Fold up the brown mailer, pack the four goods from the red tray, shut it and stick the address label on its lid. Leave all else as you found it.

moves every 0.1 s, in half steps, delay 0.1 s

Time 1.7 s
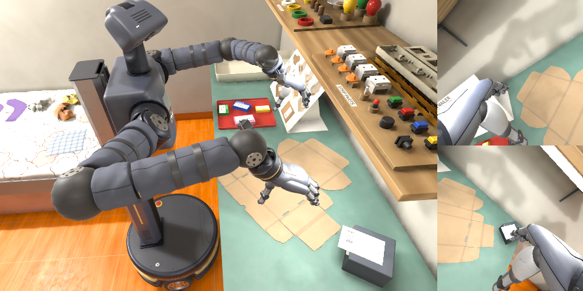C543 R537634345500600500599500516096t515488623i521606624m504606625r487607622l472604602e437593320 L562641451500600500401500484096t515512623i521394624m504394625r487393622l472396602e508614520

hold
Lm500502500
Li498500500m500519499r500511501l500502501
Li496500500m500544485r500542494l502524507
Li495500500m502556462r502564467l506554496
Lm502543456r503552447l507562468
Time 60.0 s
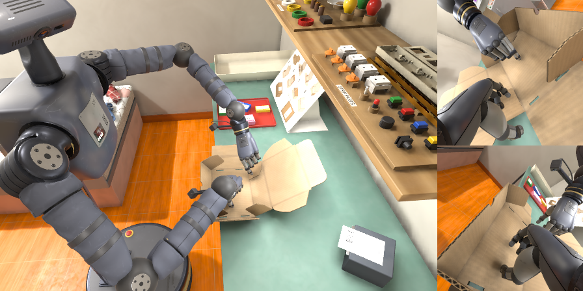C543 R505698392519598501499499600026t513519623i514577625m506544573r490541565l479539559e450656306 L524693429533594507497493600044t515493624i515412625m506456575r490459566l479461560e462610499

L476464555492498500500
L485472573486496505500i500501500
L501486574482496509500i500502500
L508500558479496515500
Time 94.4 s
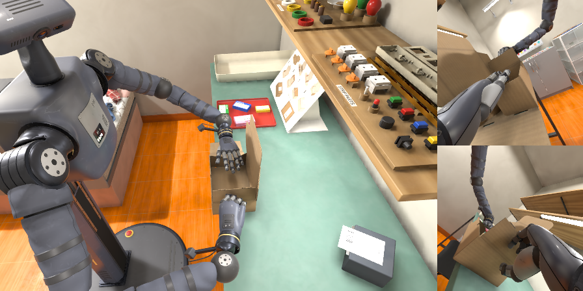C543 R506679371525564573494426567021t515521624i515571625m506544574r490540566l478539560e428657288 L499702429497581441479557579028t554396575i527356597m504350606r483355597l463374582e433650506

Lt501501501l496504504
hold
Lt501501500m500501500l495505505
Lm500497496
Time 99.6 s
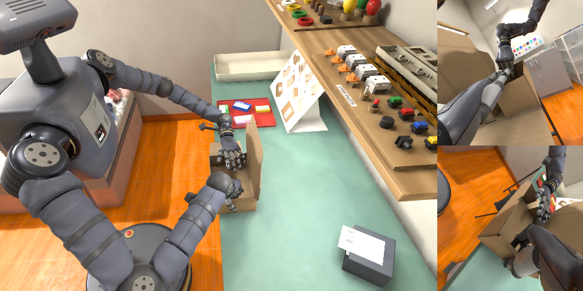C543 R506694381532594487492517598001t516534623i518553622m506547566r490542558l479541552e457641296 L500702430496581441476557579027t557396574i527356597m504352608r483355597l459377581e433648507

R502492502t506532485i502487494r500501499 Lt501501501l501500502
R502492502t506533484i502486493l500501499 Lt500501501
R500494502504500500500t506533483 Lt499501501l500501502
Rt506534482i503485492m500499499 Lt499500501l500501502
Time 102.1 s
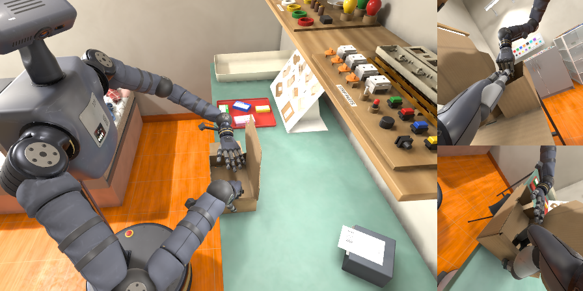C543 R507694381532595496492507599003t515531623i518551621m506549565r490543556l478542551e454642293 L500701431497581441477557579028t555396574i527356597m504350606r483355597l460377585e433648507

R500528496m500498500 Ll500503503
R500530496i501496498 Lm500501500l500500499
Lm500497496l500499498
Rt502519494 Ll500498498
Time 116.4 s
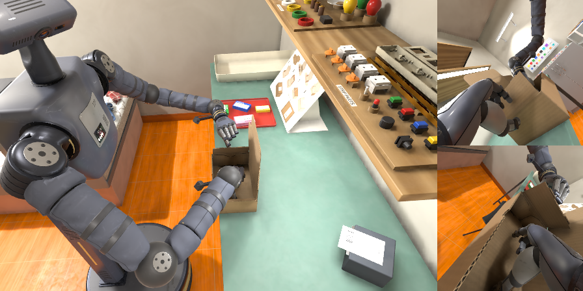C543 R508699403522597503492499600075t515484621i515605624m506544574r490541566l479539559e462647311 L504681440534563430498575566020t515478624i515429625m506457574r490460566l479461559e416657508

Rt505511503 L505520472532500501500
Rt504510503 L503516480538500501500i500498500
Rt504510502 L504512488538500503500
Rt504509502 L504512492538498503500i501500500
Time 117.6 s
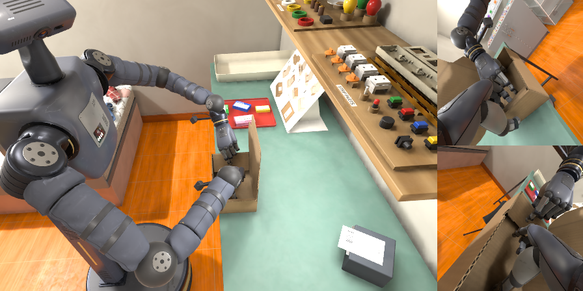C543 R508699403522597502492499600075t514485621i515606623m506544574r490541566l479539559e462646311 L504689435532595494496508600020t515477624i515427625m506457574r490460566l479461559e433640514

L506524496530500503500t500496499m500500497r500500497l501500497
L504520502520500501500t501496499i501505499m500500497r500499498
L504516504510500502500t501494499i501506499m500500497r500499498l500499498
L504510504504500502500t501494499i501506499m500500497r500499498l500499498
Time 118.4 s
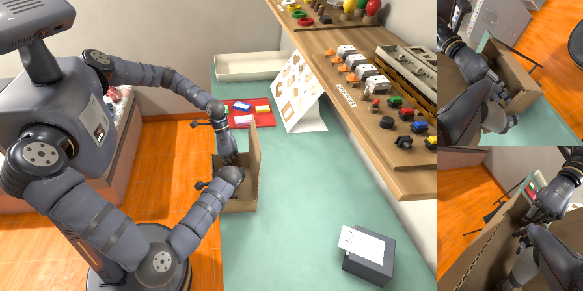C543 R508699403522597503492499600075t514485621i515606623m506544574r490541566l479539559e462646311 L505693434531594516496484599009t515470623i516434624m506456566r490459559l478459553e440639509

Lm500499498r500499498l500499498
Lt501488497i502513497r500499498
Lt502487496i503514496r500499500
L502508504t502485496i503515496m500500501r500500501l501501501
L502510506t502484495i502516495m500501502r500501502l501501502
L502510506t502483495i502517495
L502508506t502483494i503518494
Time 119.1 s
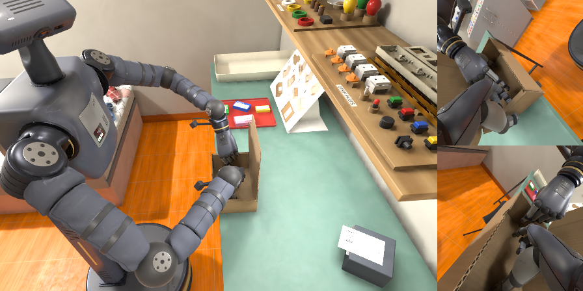C543 R508699403522597503492499600075t514485621i515606623m506544574r490541566l479539559e462646311 L505693434531594516496485599009t515469623i516435624m506455564r490458558l478459552e440639509

L502504506t502482494i503519494
Lt503481493i504520493
L504502504t503481493i504521493
L504498504498500500500t503480492i504522492l500500499
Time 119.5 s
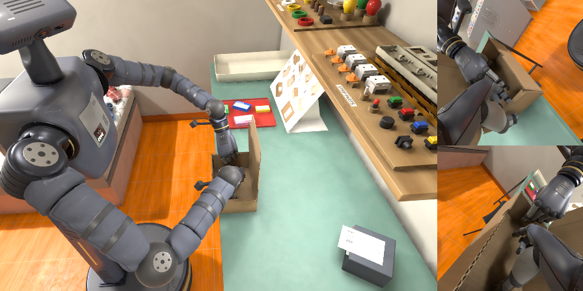C543 R508699403522597503492499600074t514485621i515606623m506544574r490541566l479539559e462646311 L505693435531594516496484599007t515468623i515435624m506456566r490458559l479459553e440639510

L502498504t502479492i503524491m500500499r500499499
R496534492 L502496504
L502494502498500502500t502476490i503527489
Lt502475490i503528489
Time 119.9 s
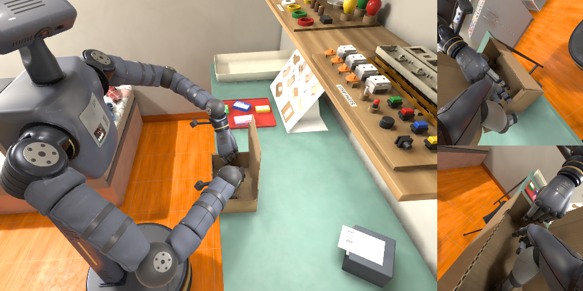C543 R508699403522598503492499600075t515485621i515606623m506544574r490541566l479539559e462646311 L505693435531594515496485599007t516467623i517435625m506456565r490458558l478459553e440639510

Lt502474489i503529488m500499499r500500499
Lt500473488i500530486l500499499
Lt500471487i500530486
Lt502469486i505528487
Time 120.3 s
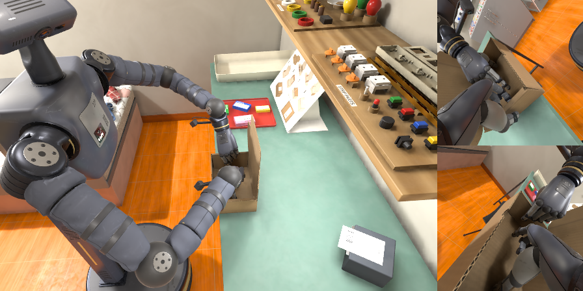C543 R508699403522598503491499600075t515485621i516606624m506544574r490541566l479539559e462646311 L505693435530594515496486599004t517466623i516439624m506455564r490458557l478459552e439638510

L504496500500500500500t502468485m500501500r499499499
L504494500t503467484i505524488m500501500
L504494500i504520489l500500499
Ri503486504 L504492498t502467483i504521489
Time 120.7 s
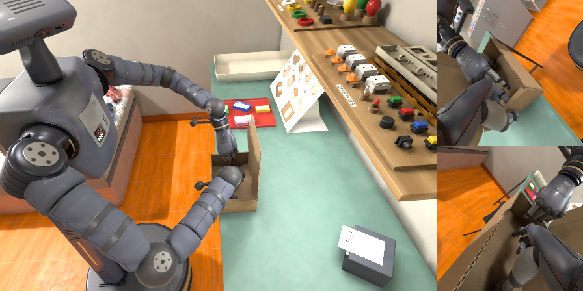C543 R508699403522598503491499600075t515485621i516606624m506544574r490541566l479539559e462646311 L505692436530594515496485599000t517464623i517446622m506454563r490457557l478458552e440638510

L504492498
L504490498
hold
L502490496
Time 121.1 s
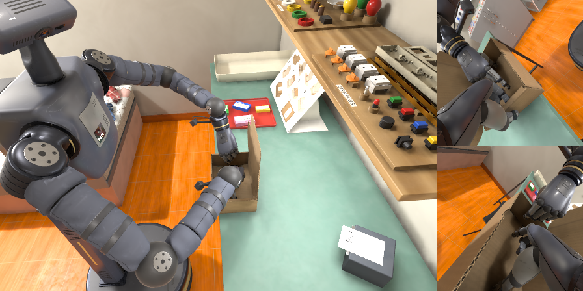C543 R508699403522598503491499600074t515485621i516606624m506544574r490541566l479539559e462646311 L505692436530594515496486599000t518463623i517445623m506455563r489457556l478458551e439638510

hold
Ri503486504
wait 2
L502500498496500500500t501472486i503521490
Ri502486504 L502508498494500500500t500475488i502517492
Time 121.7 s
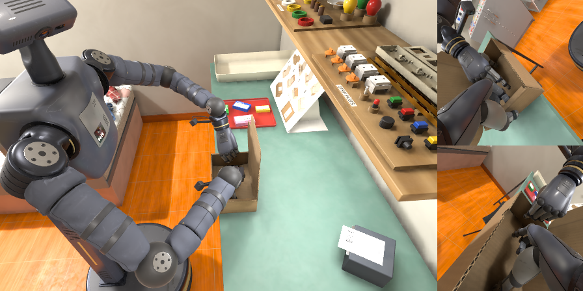C543 R508699403522598503491499600074t515485621i516605624m506544574r490541566l479539559e462646310 L505692436530594515496486599000t518463623i517445623m506455563r489457556l478458551e439638510

Ri502486503 L502512500492500500500t500477490i502514494
L502518500492500500500t499479491i499513494
L498526502494500502500t498479492i494511495
L500532502494500502500t499480492i498510496
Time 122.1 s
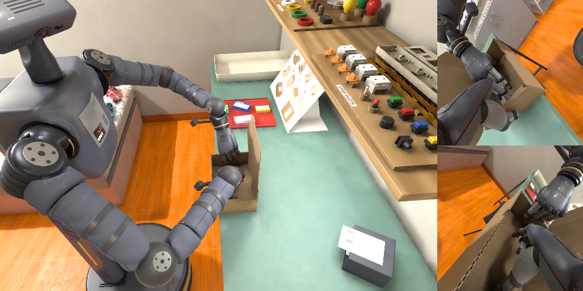C543 R508699403522597503491499600074t514485621i515605624m506544574r490541566l479539559e462646311 L505692435531594509495492600000t519465624i520446623m506455562r489457556l478458551e437639511

Lt500481492i500508496
Lt500482493i501511495
Ri504486504 Li501510495
Lt500482494
Li502509496
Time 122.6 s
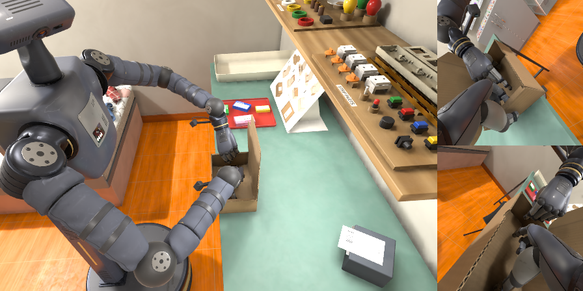C543 R508699403522597503491499600074t513485621i514606623m506544574r490541566l479539559e462647311 L505693435532595507495494600000t517466623i517447622m506454561r489457556l478458551e437639511

hold
Ri505486504 L502524504t500490497i501505498m500500501
L502510506t500499500i499500500
L502504506t500501500i499499500
L504504504t500503500i499498500
L502492504498502500500t500504500i500497500
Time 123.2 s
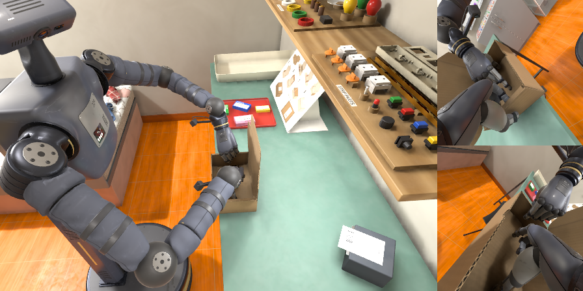C543 R508699403522597503491499600074t514485621i515606623m506544574r490541566l479539559e462647311 L505692435531595507496494600003t517467624i517445623m506454561r489457556l478458551e437639512

L502466504494502500500t500508500i500492501m500500502r500501502l500501501
R504520494498502498500 L504444504494500502500t499508500i499487501m500503504r500502503l501501504
R516492501498508488500 L504438502494500502500i499488502m500502508r501503504l501503504
R526476507499508478500 L505444518494498502500t498503500m500503508r500501505l501501505
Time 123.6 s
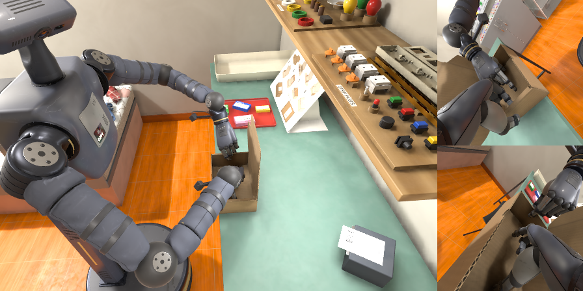C543 R508699403523597503492499600073t515486622i517606624m506544574r490541566l479539559e462647310 L505685436531595504496497600013t517474624i516437624m506455563r490458558l478459552e436637514

R530478509501506468500t500500501 L506460558496496508500t499501501m500501507
R526490511501502462500t498497500i497508498 L505472588498496512500t499508501i500492501m500500502r500500504l500500503
R522500511501500462500t497497500i496512497 L506478598498496512500t500516500i500484500m500500502r500500502
R526502511501500464500t498497500i497512497 L508484598498496512500t500518500i500482500m500499502r500500502l500500502
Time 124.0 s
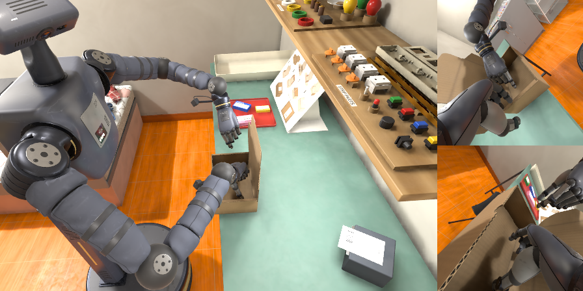C543 R515695405543590501496500600063t517490623i519594627m506544574r490541566l479539559e461647310 L506675447526597502494500600020t515478624i516428625m506457572r490459563l478460557e433631519

R536504509501500468500i498506498 L510494598499494514500r500500502l501500502
R548506506501498476500 L510500598499494514500m500499502
R560504506501498486500 L508502600500496512500e487480514
R568502506502498492500 L508504598500496512500e494480510
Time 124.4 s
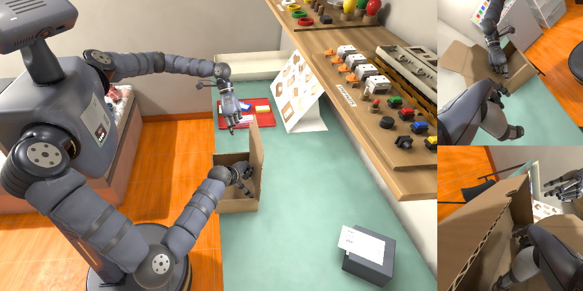C543 R523696407563578502496501600072t515488623i515605624m506544574r490541566l479539559e459651312 L507673468517599501490501600047t515496625i515411625m506456574r490459566l479461559e428627524

R568504506500498494500 L507508596498494512500
R564502506500498496500 L507516590498494512500
R558502504 L507526586500496512500
R534486501500498504500 L507534584500496512500
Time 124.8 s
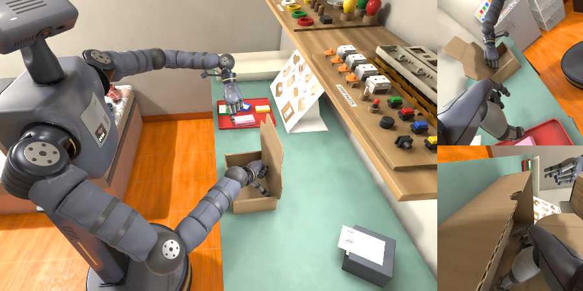C543 R536696408566575503494501600072t515488623i515606624m506544574r490541566l479539559e465646318 L508674487509600500487501599048t515496624i515410625m506456574r490459566l479461560e427624525

R488458496501498514500 L507540580500496510500
R456436490499500522500t500510502i500493502 L504534562500496508500
R451428478497500528500i500489502 L501516528
R457430468497500532500i500489501 L500504506502500500500
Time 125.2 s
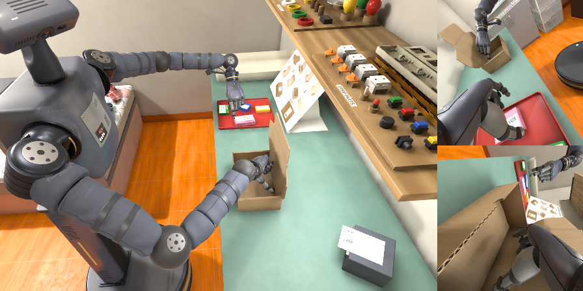C543 R538688408559580504493500600069t515489623i515604624m506544574r490541566l479539559e469640317 L509683506500600499483501599048t515496624i515410625m506456574r490459566l479461560e432626522

R462436457499502536500t499504500i500495500
R466448447501496532500t499503500i500497500
R468466433511484522500i500498500
R467482421518476513500t500503500
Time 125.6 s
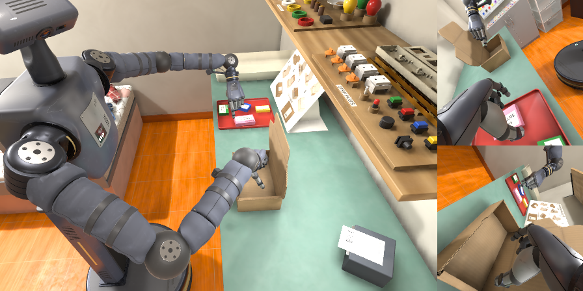C543 R529675399539592504492499600055t515499625i515594625m506544574r490541566l479539559e470632308 L509683507500600500483500599048t515496624i515410625m506456574r490459566l479461560e432626522

R469494411520474511500i500497500
R475494411522474509500t500500499
R483490417522474509500t500507500i500490500
R495478426520474509500t500510500i500489500
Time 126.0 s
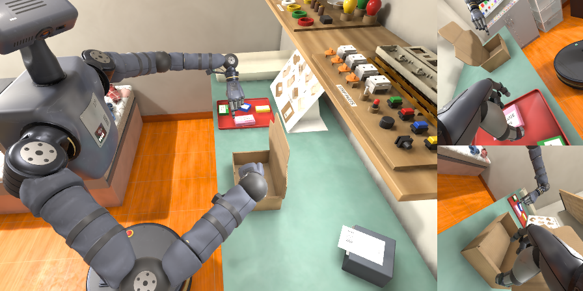C543 R522672382529593524475483595050t515501625i515590626m506544574r490541566l479539559e460633294 L509683507500600500483500599048t515496624i515410625m506456574r490459566l479461560e432626522

R512460438520474509500t500512500i500496500
R526444447520474511500t500499500i500500499e525480515
R536434455520474511500t500502500i500495500r500500499e541472533
R543428458520474509500i500498500r499500500e552466546
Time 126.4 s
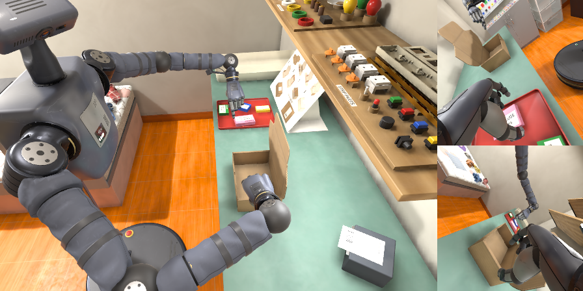C543 R523665370518589541461469586036t515511625i515582626m506544574r490541566l479539559e460632293 L509683507500600500483500599048t515496624i515410625m506456574r490459566l479461560e432626522

R545428462520474509500i500498500e558458562
R535442471516480507500t500503500r500500501
R517470485508490504500i500496500r501500500
R504494496t500501500i500500501
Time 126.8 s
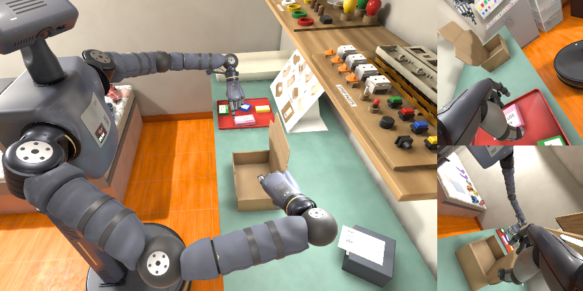C543 R531649362503582557448453571035t515512625i515580625m506544574r490540566l479539559e471624304 L509683507500600500483500599048t515496624i515410625m506456574r490459566l479461560e432626522

Rt500503500i500497500
Rt500501500i500502500r499500500
hold
hold
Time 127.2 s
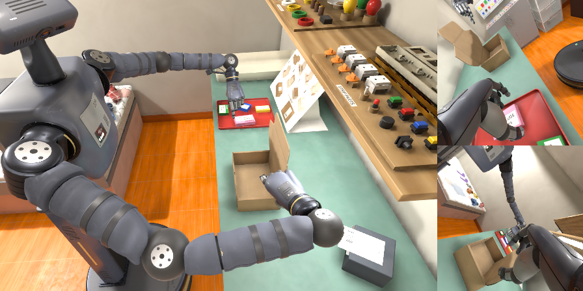C543 R532647361501581559447451569031t515514625i515578625m506544574r491540566l479539559e472623306 L509683507500600500483500599048t515496624i515410625m506456574r490459566l479461560e432626522

R496500498 L498500500
R494498496 L496498500
hold
hold
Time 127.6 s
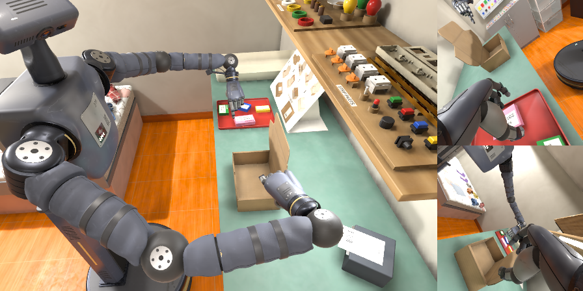C543 R532647360501581558447451569032t515514625i515580626m506544574r490540566l478539559e471624305 L509683507500600500483500599048t515496624i515410625m506456574r490459566l479461560e432626522

hold
hold
B507500500
B521500500
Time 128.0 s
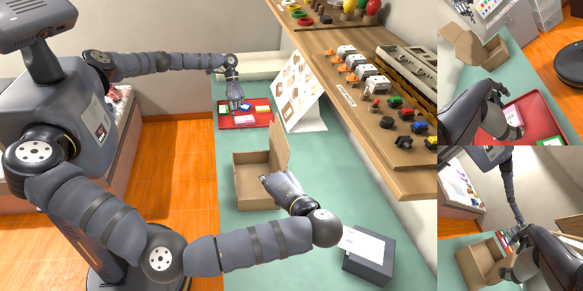C543 R532647360501581558447451569032t515514625i515580626m506544574r490540566l478539559e471624305 L509683507500600500483500599048t515496624i515410625m506456574r490459566l479461560e432626522

B535500500
B539500500
B534500500
B520500500
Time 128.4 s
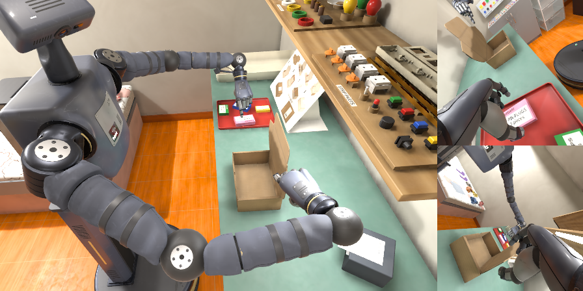C543 R544647361501581558447451569032t515514625i515580626m506544574r490540566l478539559e484624305 L521683508500600500483500599048t515496624i515410625m506456574r490459566l479461560e444626523

hold
hold
hold
hold
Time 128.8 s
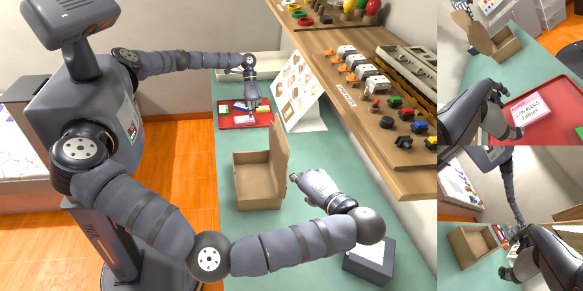C543 R551648362500581558447451569032t515514625i515580626m506544574r490540566l478539559e488624304 L528684508499600500484500599048t515496624i515410625m506456574r490459566l479461560e448625524

hold
hold
hold
hold
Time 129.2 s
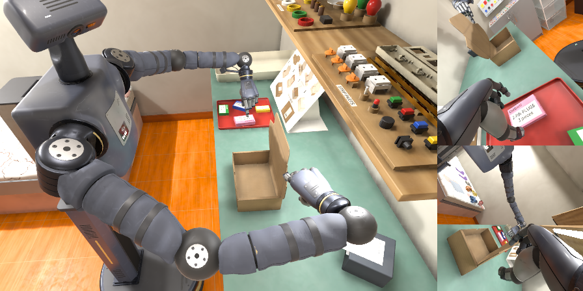C543 R548647361501581558447451569032t515514625i515580626m506544574r490540566l478539559e489624306 L525682508500600500483500599048t515496624i515410625m506456574r490459566l479461560e449626523

hold
L492498500
R502502500 L492520502
L488540504
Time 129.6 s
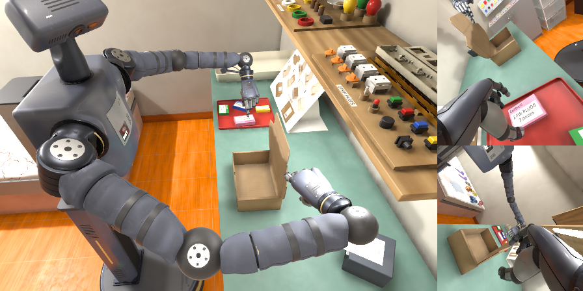C543 R548647361501581558447451569032t515514625i515580626m506544574r490540566l478539559e489623306 L525683508500600500483500599048t515496624i515410625m506456574r490459566l479461560e449626523

L486546503
L486542503
L490540500
L498536500
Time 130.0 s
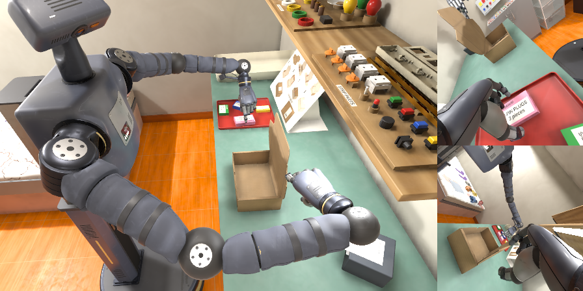C543 R549647361501581558447451569032t515514625i515580626m506544574r490540566l478539559e489624306 L523692509500600500483500599048t515496624i515410625m506456574r490459566l479461560e447629523

L502524500
hold
hold
Lt500496500i500504500
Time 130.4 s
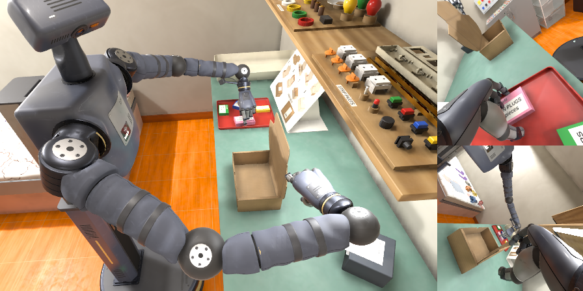C543 R549648361501581558447451569032t515514625i515580626m506544574r490540566l478539559e489624306 L523697509500600500483500599048t515496624i515410625m506456574r490459566l479461560e448631522

Li500505500
Lt500496500i500505500
Lt500496500i500505500
Lt499496500i499505500
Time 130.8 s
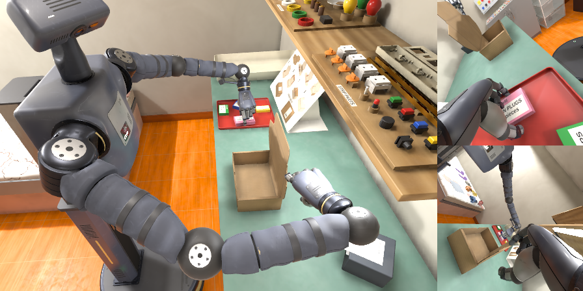C543 R549647361501581558447451569032t515514625i515580626m506544574r490540566l478539559e489624306 L523697509500600500483500599042t516493624i516415625m506456574r490459566l479461560e448631522

Li500505500
Lt500496500i500505500
Lt500501500i500501500
Lt501496500i500504500m500500499
Lt501492499i501508499m500500497r500500497l500500498
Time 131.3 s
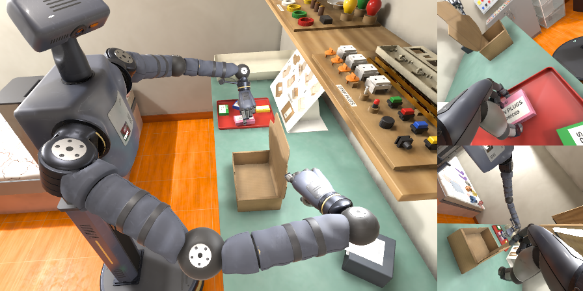C543 R549647361501581558447451569032t515514625i515580626m506544574r490540566l478539559e489624306 L523697509500600500483500599037t515490625i515419625m506456574r490459566l479461560e448631522

L498494500t501488499i501511499
L498472500t500489499m500500497r500500497l501500497
L500448496500498498500t500487499i501512499m500500497r500500497l501499497
L497430480500492498500m500500497
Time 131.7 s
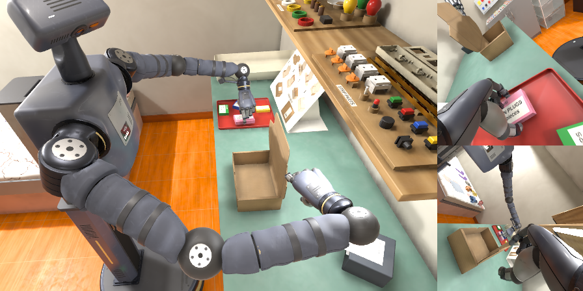C543 R549647361501581558447451569032t515514625i515580626m506544574r490540566l478539559e489624306 L523695509500600500484500599035t515489624i515421625m506456571r490459563l479461557e447630522

L493426460500484500500m500500497r500500497l500500498
L490428444500478502500m500500497r500500497l500500498e467466527
L490436434500476500500
L492454432498472500500m500500497r500499497l500499498
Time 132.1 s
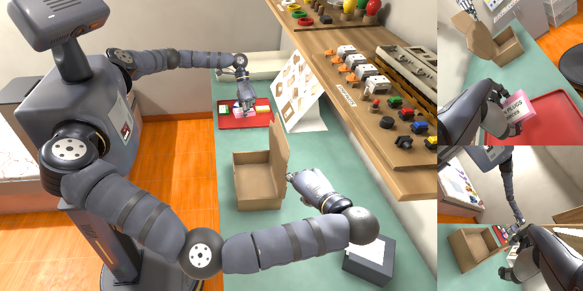C543 R549647361501581558447451569032t515514625i515580626m506544574r490540566l478539559e489624306 L522679501500600501473499596035t515488624i515421625m506456568r490459560l479460554e441624528

L492474436498466500500
L490488438498462500500m500500497l500499498
L490494436498462500500
L490498434500462500500t501488499m500499498r500499499l500499499
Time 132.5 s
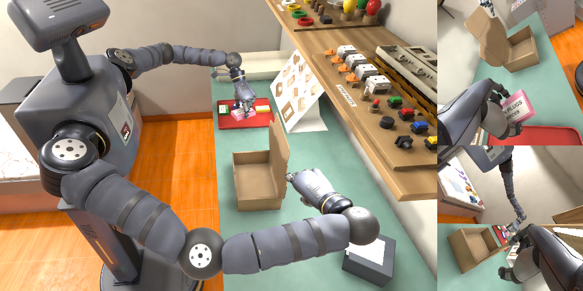C543 R549647361501581558447451569032t515514625i515580626m506544574r490540566l478539559e489624306 L520673487500600501450500587035t515488624i515421625m506456565r490459557l478459552e435620531

L490500432500462500500
L489500430500462500500
L489498430498462500500
L489498430498462500500
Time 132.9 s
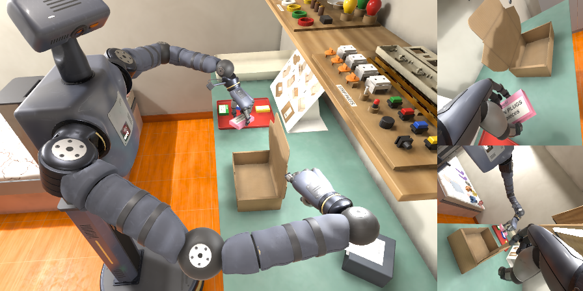C543 R549647361501581558447451569032t515514625i515580626m506544574r490540566l478539559e489624306 L518672474500600501431500572035t515488624i515421626m506455563r490458556l478458551e434621531

L489500430500462500500
L491500430500462500500
L492500432500462500500
L492500432500462500500
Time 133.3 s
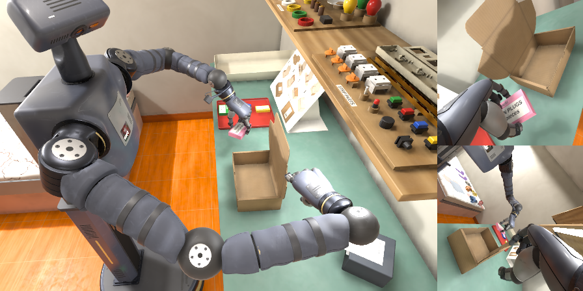C543 R549647361501581558447451569032t515514625i515580626m506544574r490540566l478539559e489624306 L516672457500600501412500547035t515488624i515421626m506455563r490458556l478458551e440626527

L492500432500462500500e554542452
L496500432500462500500
L499500430500464500500
L505502422500472500500
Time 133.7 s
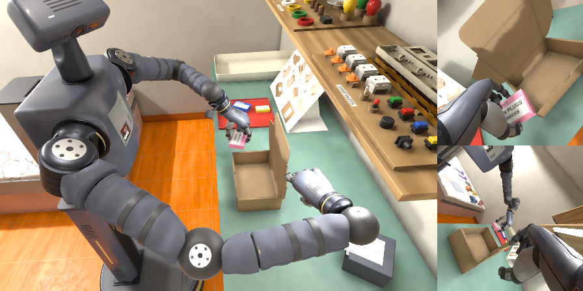C543 R549647361501581558447451569032t515514625i515580626m506544574r490540566l478539559e489624306 L514673442500600501402500520035t515488624i515421626m506455563r490458556l478458551e451636517

L513506415500480500500
L521510409500488500500
L527510407500492500500e557520406
L531510405500492500500e553512406
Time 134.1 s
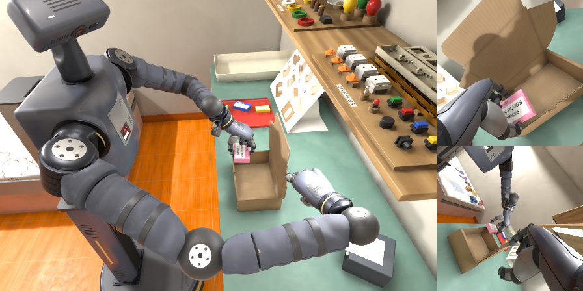C543 R549647361501581558447451569032t515514625i515580626m506544574r490540566l478539559e489624306 L517674424500600500400500503035t515488624i515421626m506455563r490458556l478458551e464645499

L531512405500492500500e545510404
L529512407500492498500e539506403
L527510413500494498500
L518504447500496500500
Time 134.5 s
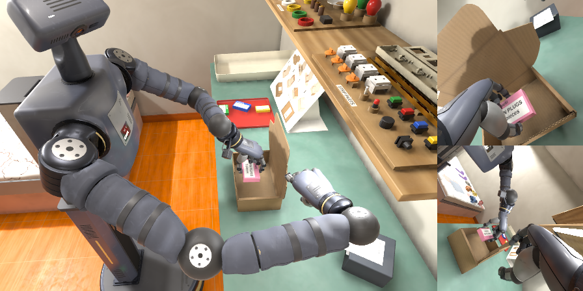C543 R549647361501581558447451569032t515514625i515580626m506544574r490540566l478539559e489624306 L523676406499600500400499498035t515488624i515421626m506455563r490458556l478458551e475647478

L505500484
hold
hold
hold
